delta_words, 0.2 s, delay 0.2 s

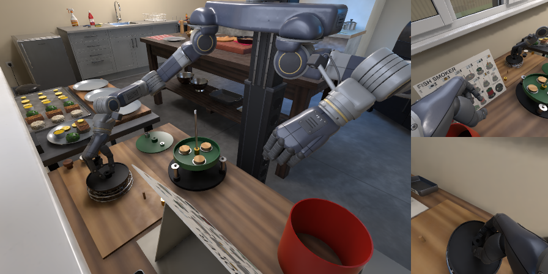R -342 514 540, 33 91 -24, -61 1 -79, 8, tips 15 30 124, 15 62 125, 6 44 71, -10 40 63, -21 39 56. L 155 302 380, -19 93 33, 86 0 50, 9, tips 15 -30 124, 15 -64 126, 6 -44 74, -10 -40 66, -21 -39 60. Base. Camera 582, 0 56 83, 100 0 0

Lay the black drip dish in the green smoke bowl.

R right 36 up 62 away 6 ccw 4 close 8t501509497i501491497m500500495r500500496l500500496 L right 0t500500500i500500500m500501500r500500500l500500499 B500500500
